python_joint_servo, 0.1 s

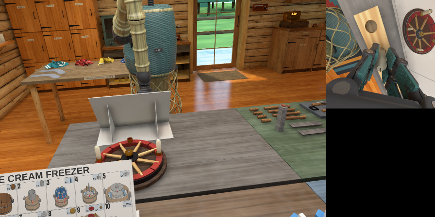R joints 126 -3 8 135 28 10 113, 467 -154 65, 0 0 -100, 73 -68 0, 18. Torso joints 746. Base. Camera 1771 -343 696, -88 20 -43, 24 97 -5
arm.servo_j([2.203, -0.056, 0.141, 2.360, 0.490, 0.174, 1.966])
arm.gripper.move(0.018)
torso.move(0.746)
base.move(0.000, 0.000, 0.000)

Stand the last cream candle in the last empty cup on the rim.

arm.servo_j([2.221, -0.060, 0.142, 2.368, 0.495, 0.163, 1.965])
arm.gripper.move(0.014)
